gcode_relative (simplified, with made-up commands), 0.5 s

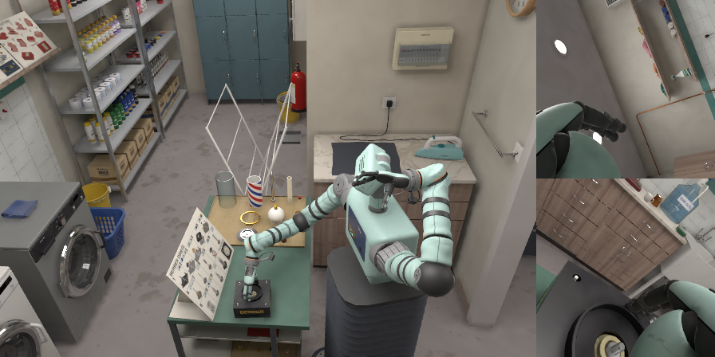R 485 -68 940, -3 8 -100, 51 86 5, 81, tips 13 -11 103, 18 88 105, 4 88 105. L 155 257 1630, 81 54 -21, -58 69 -44, 81, tips 13 10 103, 18 -89 104, 3 -90 105. Base. Camera 545 1124 2340, -11 -81 -57, -98 17 -6

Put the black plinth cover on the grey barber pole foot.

T1 G91 G1 X-0.6 Y0.6 Z-9.3 A0.0 B0.0 C-0.2 S71.5
T2 G91 G1 X-0.4 Y0.1 Z0.0
